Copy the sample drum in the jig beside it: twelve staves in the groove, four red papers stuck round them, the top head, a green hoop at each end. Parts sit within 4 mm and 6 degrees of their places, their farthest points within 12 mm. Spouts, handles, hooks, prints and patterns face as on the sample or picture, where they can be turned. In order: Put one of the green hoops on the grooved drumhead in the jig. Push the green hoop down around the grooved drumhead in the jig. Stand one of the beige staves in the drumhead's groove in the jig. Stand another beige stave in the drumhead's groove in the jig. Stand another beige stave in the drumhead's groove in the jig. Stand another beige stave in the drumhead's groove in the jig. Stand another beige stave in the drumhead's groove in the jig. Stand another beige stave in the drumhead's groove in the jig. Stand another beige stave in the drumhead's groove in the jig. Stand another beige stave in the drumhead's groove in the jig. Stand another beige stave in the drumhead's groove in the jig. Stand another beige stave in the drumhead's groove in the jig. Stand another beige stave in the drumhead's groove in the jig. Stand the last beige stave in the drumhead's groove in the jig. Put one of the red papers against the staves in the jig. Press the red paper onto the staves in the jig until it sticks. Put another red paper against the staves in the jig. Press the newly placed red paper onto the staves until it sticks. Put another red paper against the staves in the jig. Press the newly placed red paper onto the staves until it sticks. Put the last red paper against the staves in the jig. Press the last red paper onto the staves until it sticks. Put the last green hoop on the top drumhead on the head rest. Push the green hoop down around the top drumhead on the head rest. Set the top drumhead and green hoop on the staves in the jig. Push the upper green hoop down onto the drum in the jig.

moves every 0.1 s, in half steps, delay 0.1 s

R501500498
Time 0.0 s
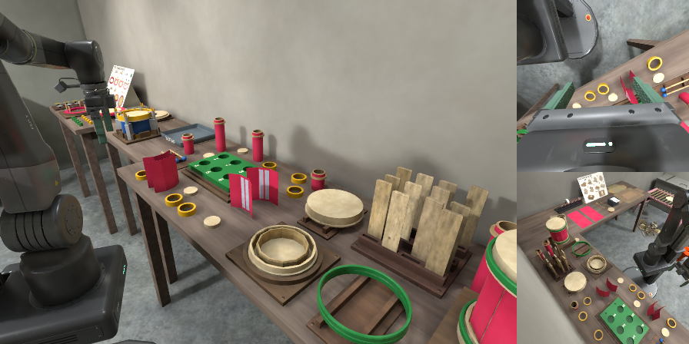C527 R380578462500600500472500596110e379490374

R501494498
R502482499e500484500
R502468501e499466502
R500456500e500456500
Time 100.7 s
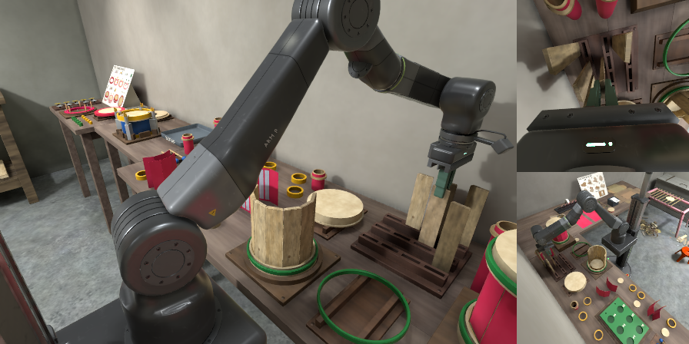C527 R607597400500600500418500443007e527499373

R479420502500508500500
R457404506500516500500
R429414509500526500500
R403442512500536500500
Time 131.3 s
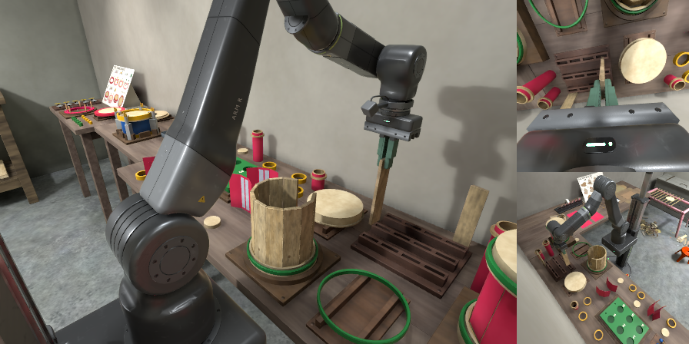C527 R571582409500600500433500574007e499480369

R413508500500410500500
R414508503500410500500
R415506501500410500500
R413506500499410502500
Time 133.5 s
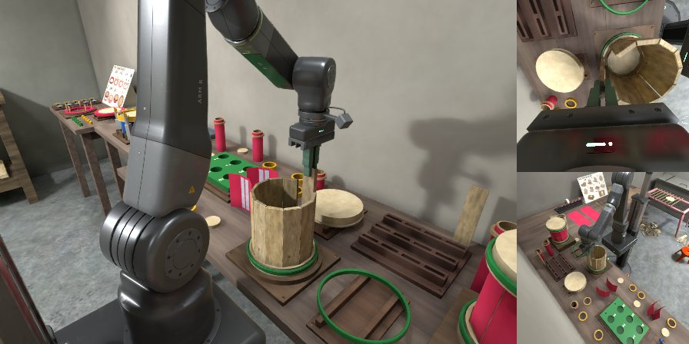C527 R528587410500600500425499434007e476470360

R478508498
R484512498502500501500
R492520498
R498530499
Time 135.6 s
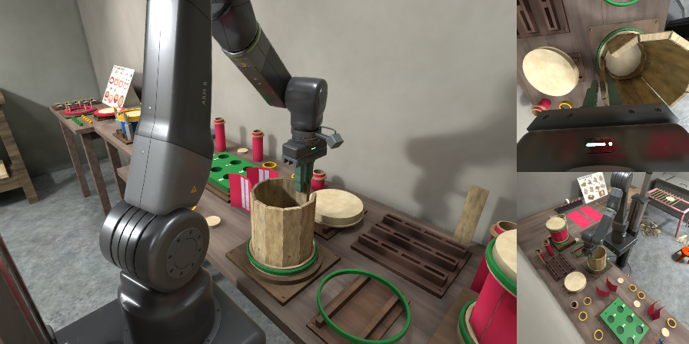C527 R525596410500600501424500434017e478472364

R509462498
R524464496500502500500
R552476494500504500500
R586488491500506500500
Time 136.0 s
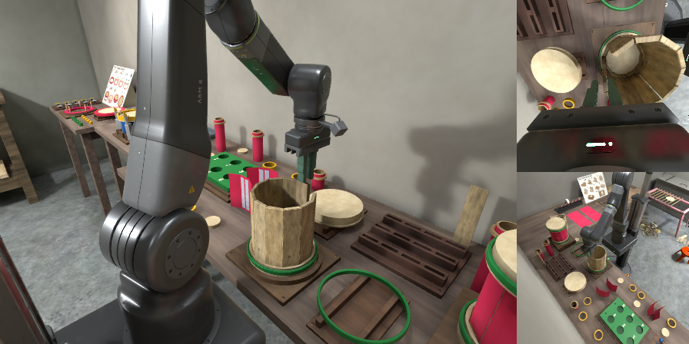C527 R527589409500600501424500435017e476470360

R609498489500506500500
R622502489500508500500
R626500488501508498500
R627500486499508498500
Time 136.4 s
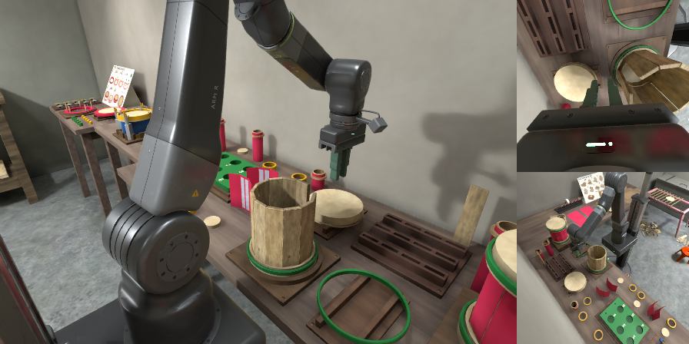C527 R549588408499600501421500439017e488474365

R626500488499508498500
R626500488500508500500
R626500488500508500500
R624500487501508498500
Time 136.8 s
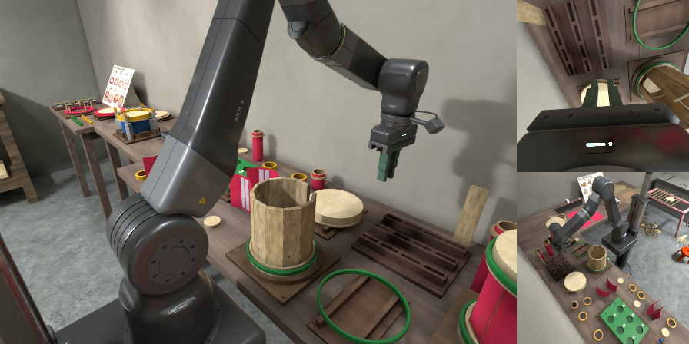C527 R577588405499600500417500444017e505483370

R624500487501508498500
R624498487501508498500
R624500489499508498500
R619500490499506498500
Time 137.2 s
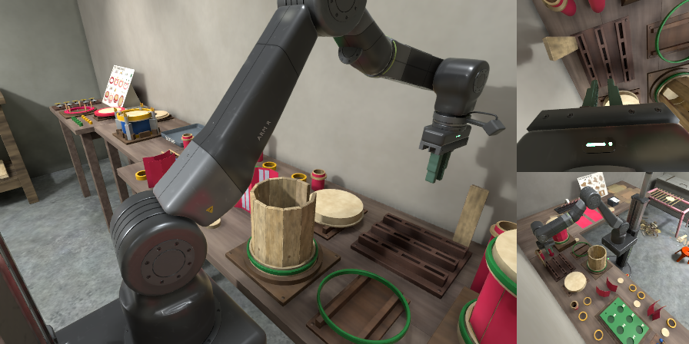C527 R605588403499600501414500449017e524496373

R600500491501506498500
R575498492501506498500
R545496496
R517496499
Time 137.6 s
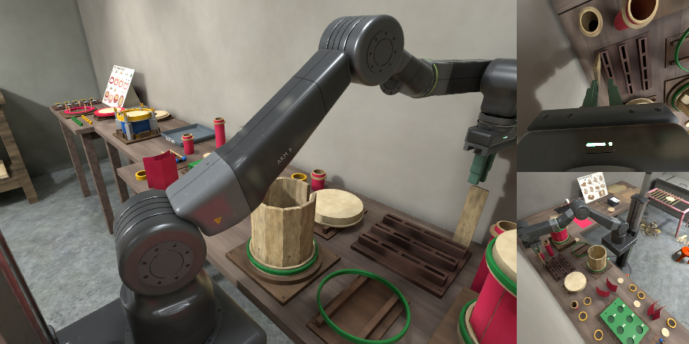C527 R627589401499600500412500453017e539514375

hold
hold
hold
hold
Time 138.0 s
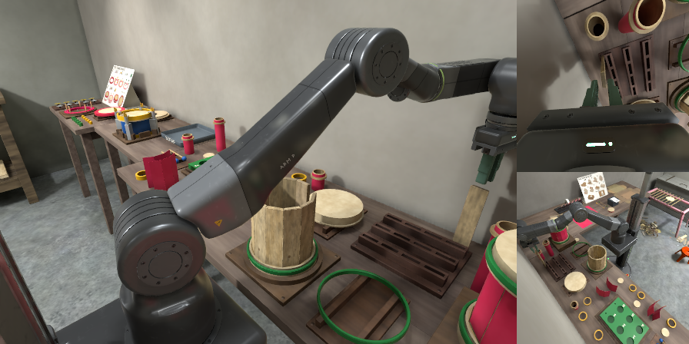C527 R630589401500600500412500453017e541517375

hold
R495498503
hold
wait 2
R496520499500498500500
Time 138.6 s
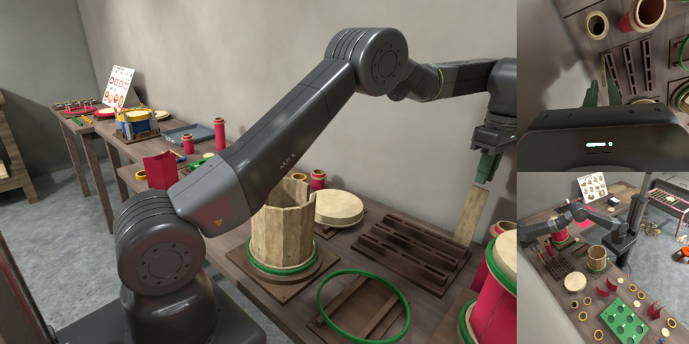C527 R630589401500600500412500453017e541517375

R494540498500496500500
R494546498500496500500
R496536499500496500500
R498520499
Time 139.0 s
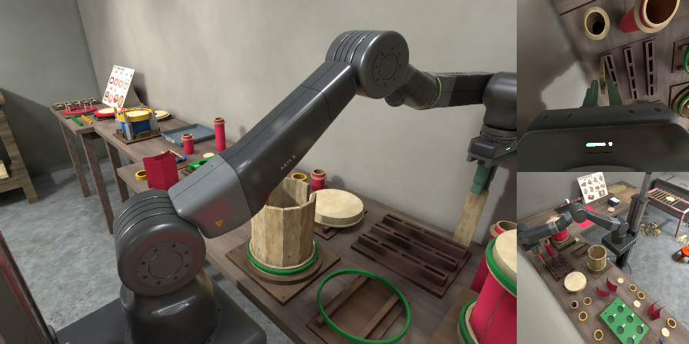C527 R629597401500600500413500451017e542518375

R498506499
hold
hold
R496498499500500500483
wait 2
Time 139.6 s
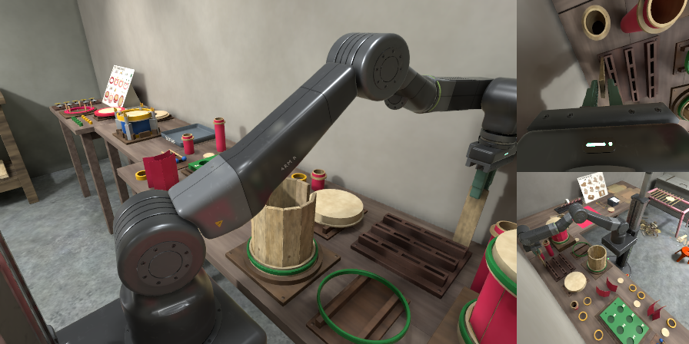C527 R629598401500600500413500450017e542519375

hold
hold
hold
R498492499
R498484499
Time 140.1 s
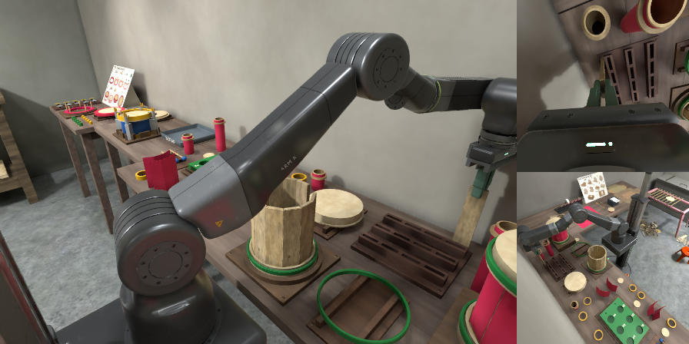C527 R629598401500600500413500450007e542519375

R496464501501502498500
R492440500500506500500
R475426499500522500500
R452424501500546500500
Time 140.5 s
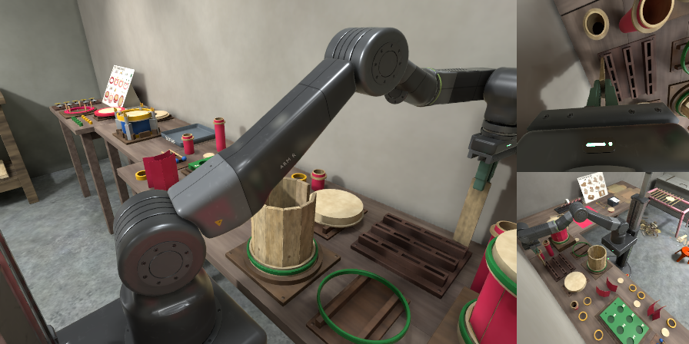C527 R629591401500600500412500452007e541516375

R431438501500566500500
R418464502500580500500
R412490502500588500500
R410502502500590500500
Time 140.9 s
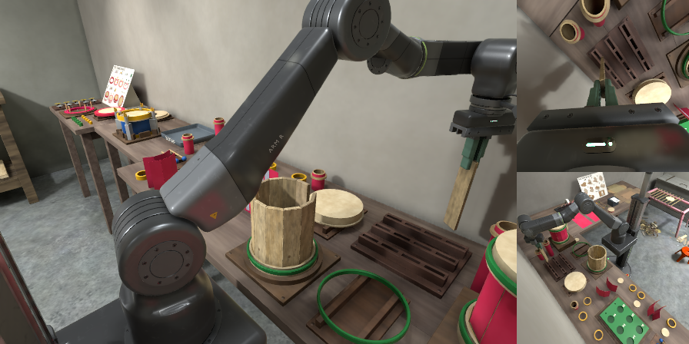C527 R616579401500600500400500496007e529501372

R410504502501590502500
R412506502501590502500
R412506502500590500500
R413506500500590500500
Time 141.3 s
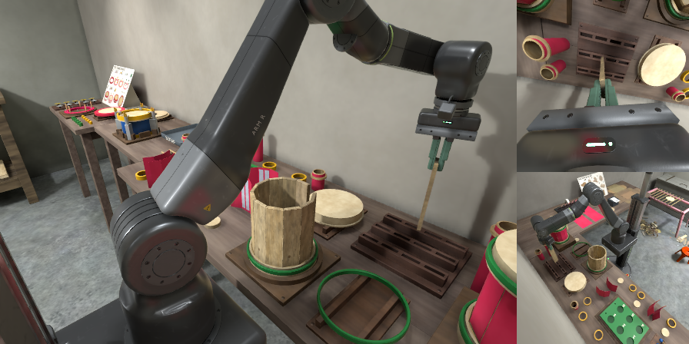C527 R597580401500600501420500559007e516489369

R411506500499590502500
R411506500499590502500
R412506502500590500500
R412506502502590501500
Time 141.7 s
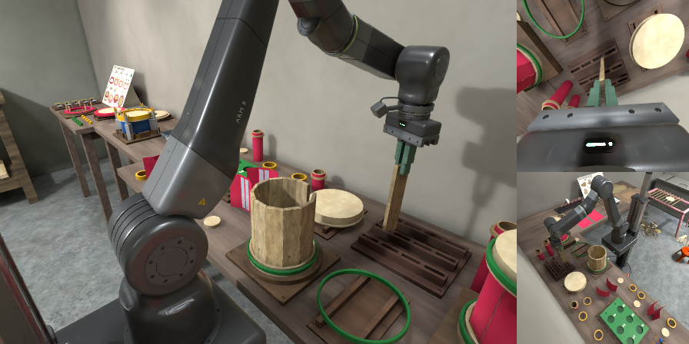C527 R578582401500600500474500597007e503481366

R413506500502590501500
R413506500500590500500
R413506500499590502500
R413506500501590502500
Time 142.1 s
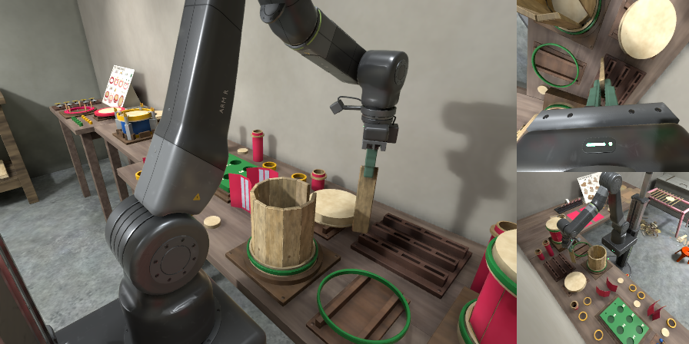C527 R559584402501600500540500591007e491475363

R415506501502590501500
R415506501500586500500
R425506500500574500500
R444504499500558500500
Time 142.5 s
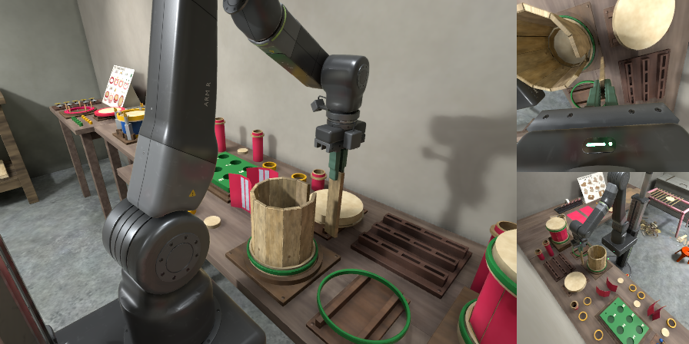C527 R541585402500600500588500547007e481471358

R467502499501538502500
R485500500
R496500499500504500500
hold
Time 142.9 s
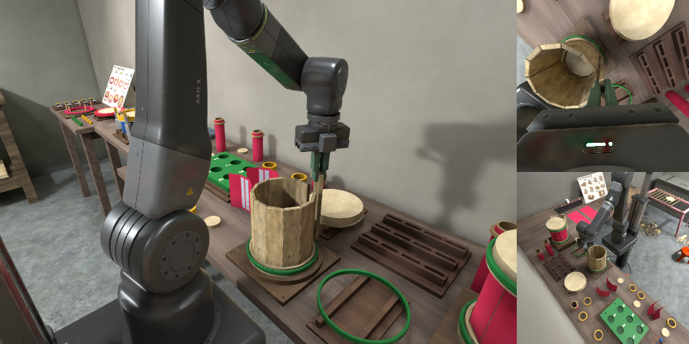C527 R532586402500600501598500519007e476469356

hold
R490502497
R481508493
R481510493
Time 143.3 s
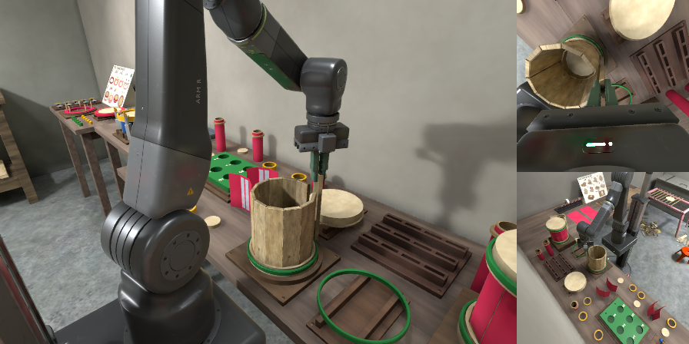C527 R532587402500600500598500519007e476469356

R489514495
R496526499
R500534500
R500536500
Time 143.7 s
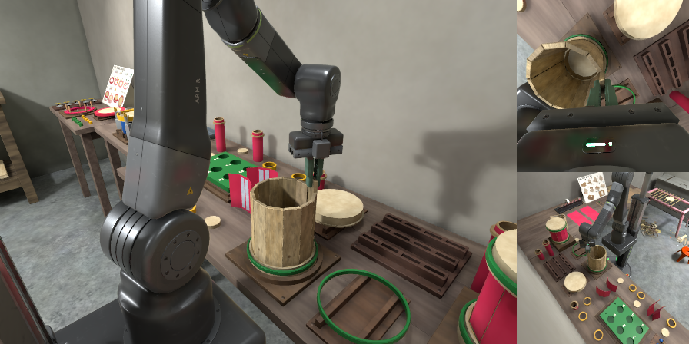C527 R529590401500600500598500519007e476470357

R499532498
R498518499
hold
hold
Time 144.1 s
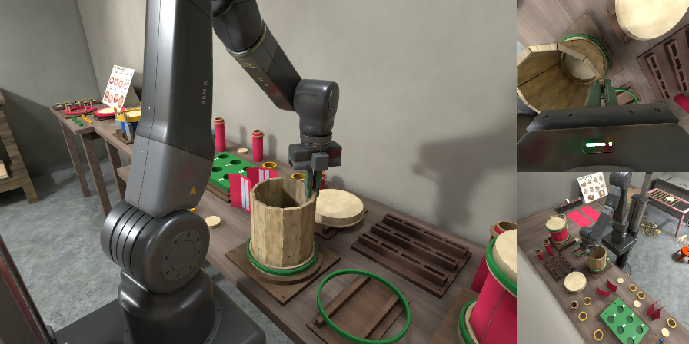C527 R529597401500600500598500519007e479471361

R501498498500500500500
hold
R501500498500500500512
hold
hold
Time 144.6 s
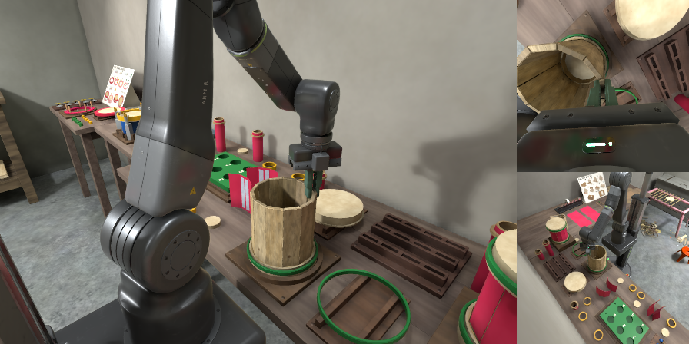C527 R529597401500600500598500519007e479471361

hold
hold
R498498499
R498496499
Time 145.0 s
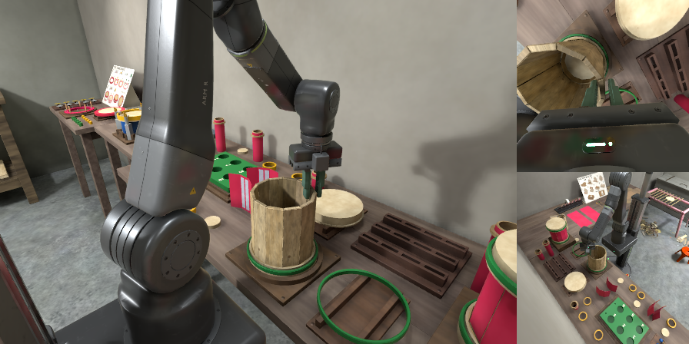C527 R529597401500600500598500519019e479471361

R498490499
R499478498
R501456498
R499440502
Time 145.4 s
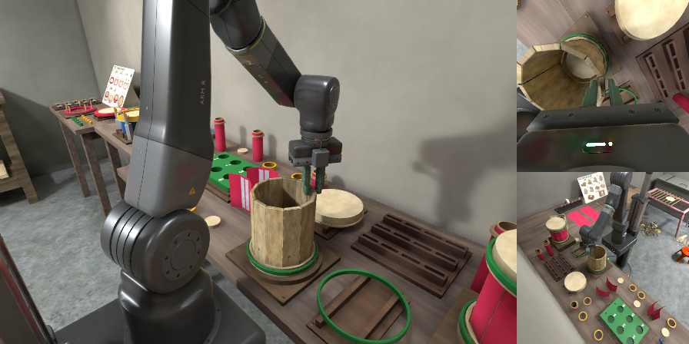C527 R529594401500600500598500519019e478471359

R498440516500496500500
R497450532500492500500
R494480559500486500500
R484510579500482500500
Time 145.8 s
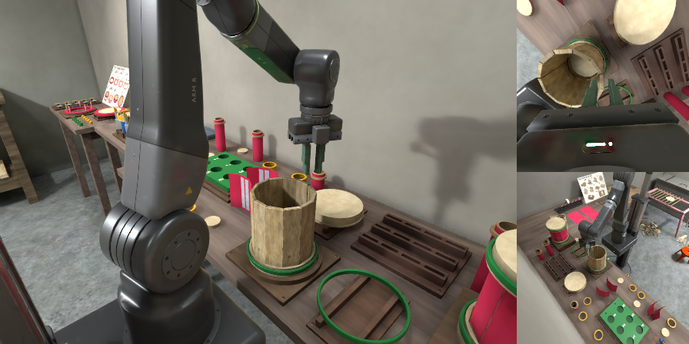C527 R529582406500600500597500523019e474469355

R460532590500476500500
R434540593500474500500
R418544591500472500500
R411544587502472501500
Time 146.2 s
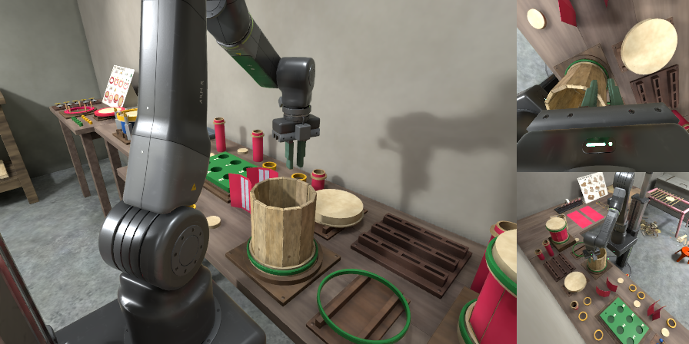C527 R519589426500600499592500540019e475472366

R408546584502472501500
R406544581502472501500
R407542578502472501500
R413540571501474502500
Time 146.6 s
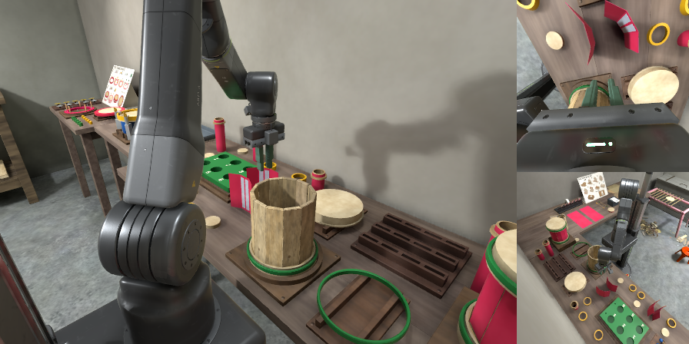C527 R499599444501600499581500558019e470477381

R430532555501478502500
R452522538502484501500
R474510518
R491502504
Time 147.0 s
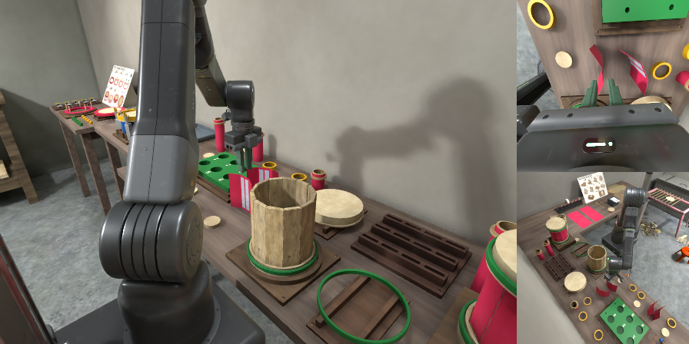C527 R485605456500600500572500570019e464482391

hold
hold
hold
hold
R504498495
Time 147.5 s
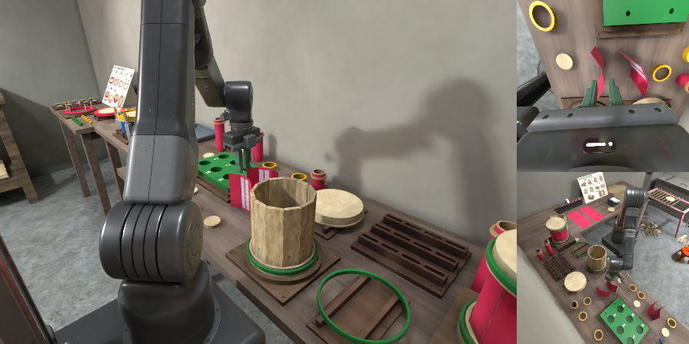C527 R485605456500600500572500569019e463483392

hold
R503498497
hold
hold
R499514498
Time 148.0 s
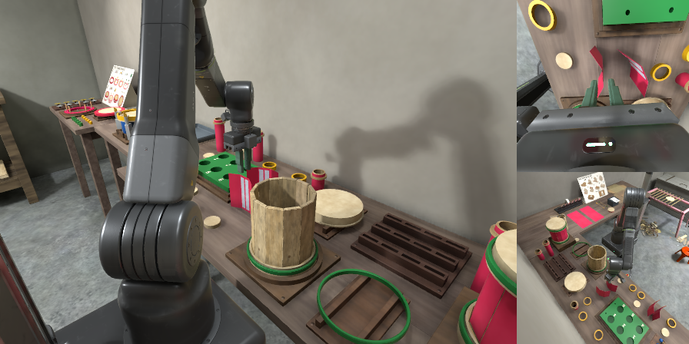C527 R485605456500600500572500569019e464483392

R499530498500502500500
R500532500
R501522498
R501510498
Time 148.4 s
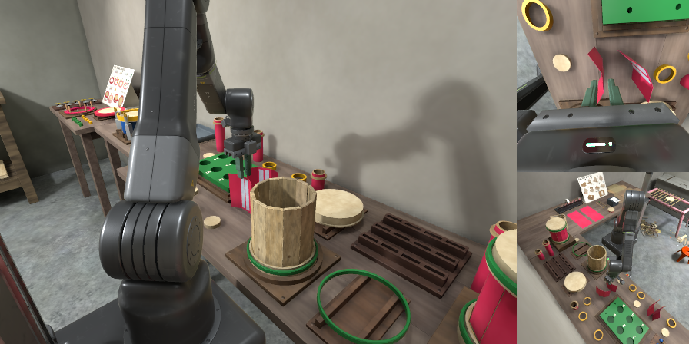C527 R485611456500600500573500569019e464485395

hold
hold
R499500498500500500481
hold
R501498496
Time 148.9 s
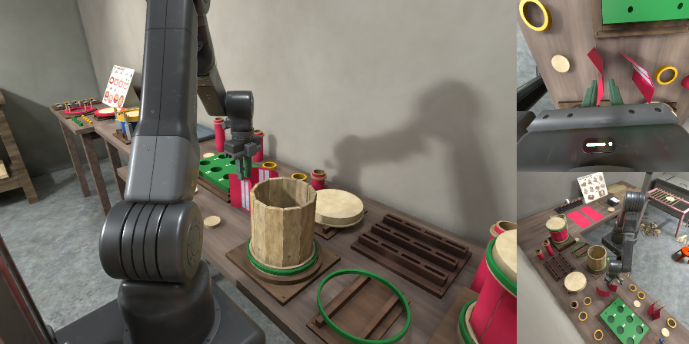C527 R485612456500600500573500569019e464486396

hold
hold
hold
hold
R499490498
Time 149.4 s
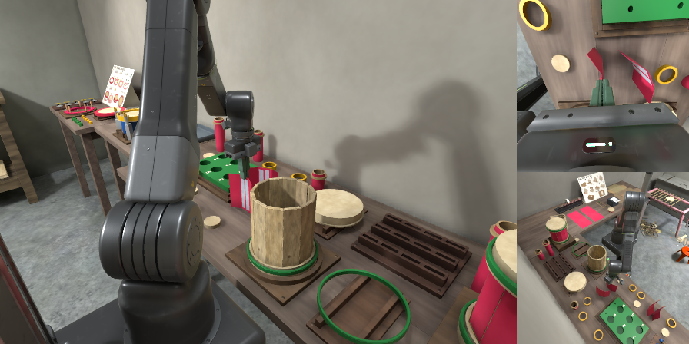C527 R485612456500600500573500569000e464486396

R501480498
R501456498
R501432498
R502412494
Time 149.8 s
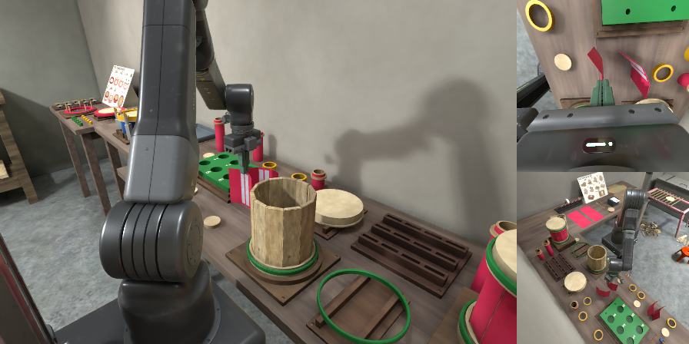C527 R485605456500600500573500569000e464484393

R509406490
R528424481
R551454467498502501500
R578484452
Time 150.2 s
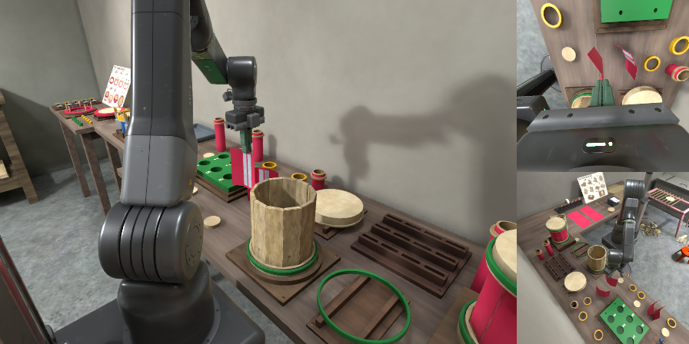C527 R489588453500600500573500569000e464477382

R599502439499502502500
R606514433499502502500
R605520432498502501500
R601524429498502501500
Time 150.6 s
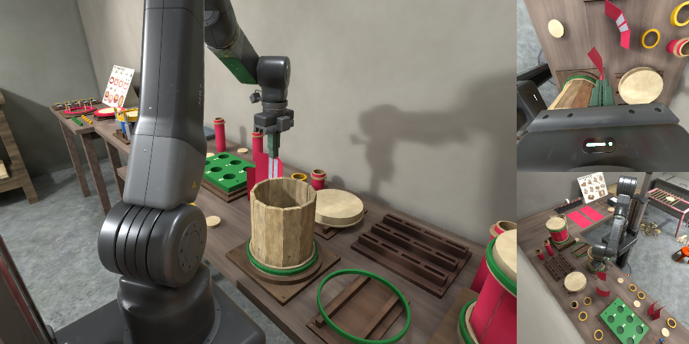C527 R510589440498600499574502567000e472476377

R598526426498504501500
R584526418
R563524416498502499500
R531516428498502499500
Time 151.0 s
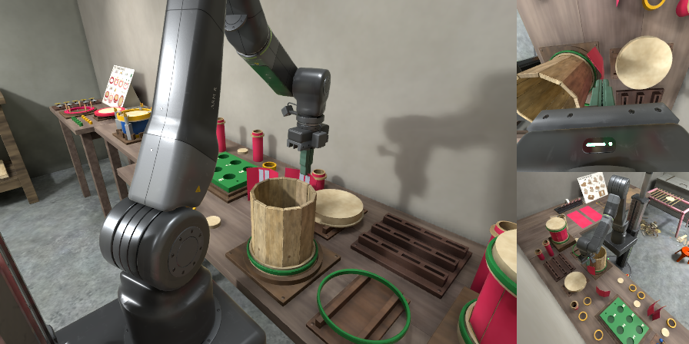C527 R530595424496600498575504566000e482477375

R501510444
R492504469
R495502488
hold
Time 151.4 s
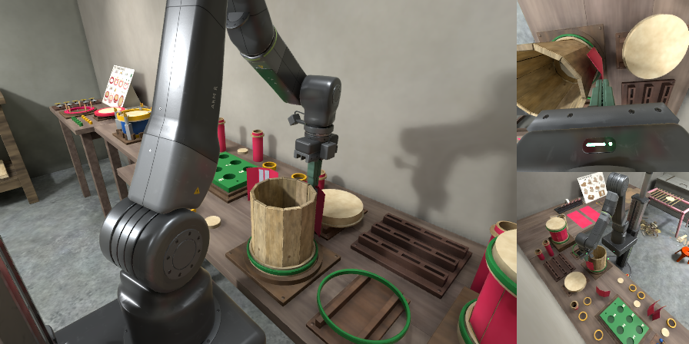C527 R532597414496600497576505565000e484475370

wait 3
R498498499
hold
R498498499
hold
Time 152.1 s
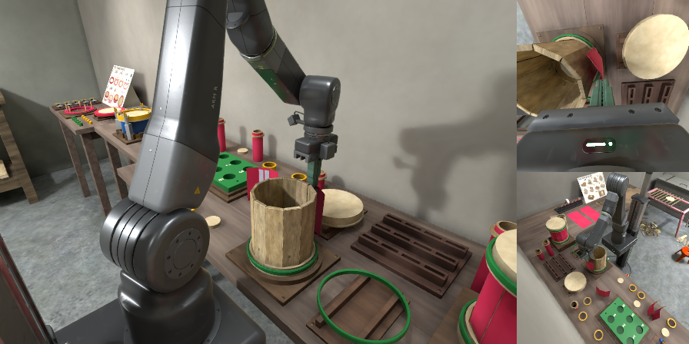C527 R532597415496600497576505565000e484475371

hold
R491504493
R485510487
R483510487
R487506488
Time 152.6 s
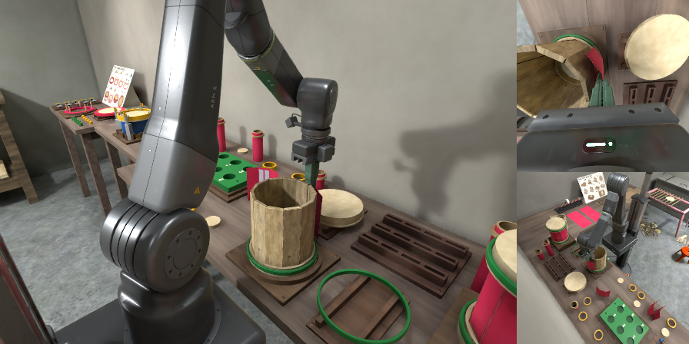C527 R530599413496600497576505565000e483475370

R492506491
R497506495
hold
hold
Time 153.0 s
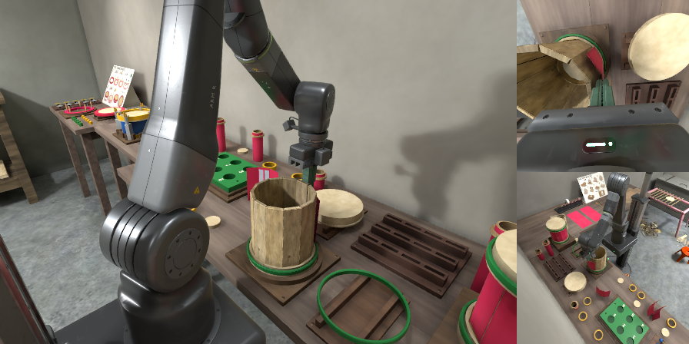C527 R528600412496600497576505565000e483475370

hold
R498498499500498500510
R498498499500498500507
hold
hold
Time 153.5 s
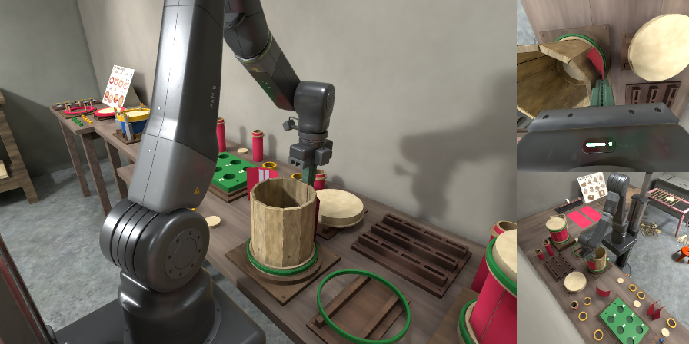C527 R528600412496600497575505566000e483475370

hold
hold
hold
R497500495491500510500
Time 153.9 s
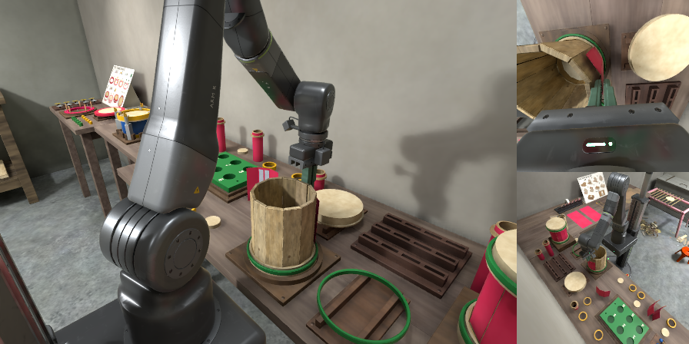C527 R528600412496600497575505566004e483475370

R493500494484500520500
R495498496487500515500
R499494498
R499490498
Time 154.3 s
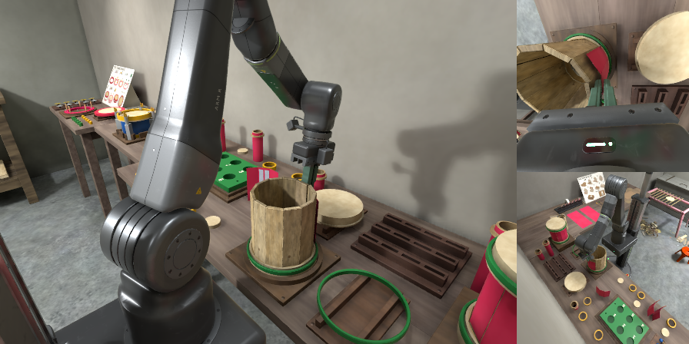C527 R528600412487599489574517565004e486477374

R502488501
R518494518507500491500
R533504530513500485500
R526518524512500489500
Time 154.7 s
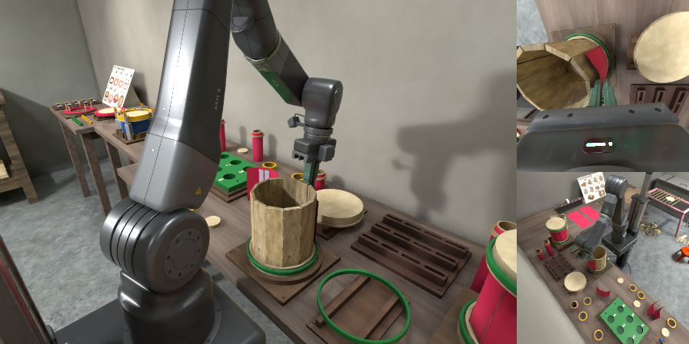C527 R529598413489599490574514565004e485477373

R512530510
R497526495
R485514485
R482504484
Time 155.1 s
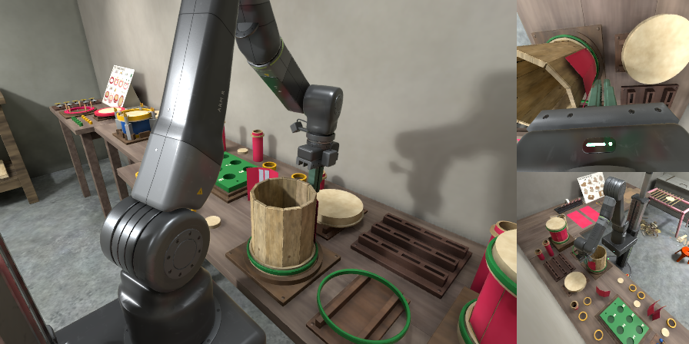C527 R533603416494600495575508566004e487479376

R485500487
R492500491
hold
hold
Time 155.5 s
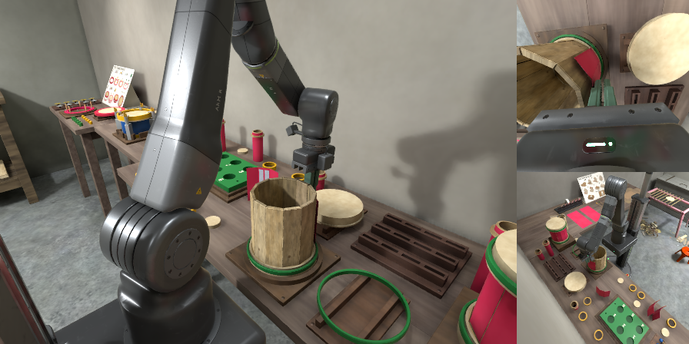C527 R530604414494600495575507566004e486478375

hold
R501484502
R503464503501502498500
R500436500
R495420495501500498500
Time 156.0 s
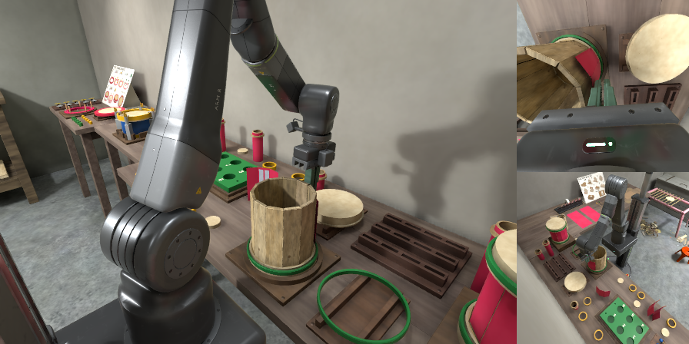C527 R530601415495600496575507565004e485476373

R495442495
R497480497501500498500
hold
hold
